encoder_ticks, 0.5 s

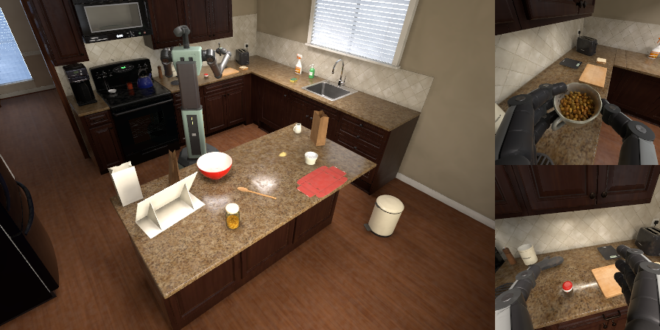R joints 33 8 30 107 -80 -40 135, 700 -272 1335, 89 42 -18, 43 -91 0, 113, tips 0 -66 145, 23 65 147, 0 65 147, -23 65 147. L joints 36 8 7 108 -82 -48 151, 687 117 1312, 77 -52 -37, -56 -83 0, 55, tips 0 37 145, 23 -24 145, 0 -36 147, -23 -30 146. Torso joints 924. Base. Camera -3133 -499 2303, 81 -4 -59, -4 -100 0
2423,2138,2391,3260,1138,1598,3586,113,0,-66,145,23,65,147,0,65,147,-23,65,147,2462,2137,2132,3278,1114,1504,3770,55,0,37,145,23,-24,145,0,-36,147,-23,-30,146,924,0,0,2048

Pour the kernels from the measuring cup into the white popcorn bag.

2423,2139,2391,3263,1134,1598,3590,113,0,-67,145,23,64,146,0,64,146,-23,64,146,2463,2138,2132,3275,1114,1508,3769,41,0,27,143,23,-25,145,0,-25,146,-23,-25,145,924,0,0,2048
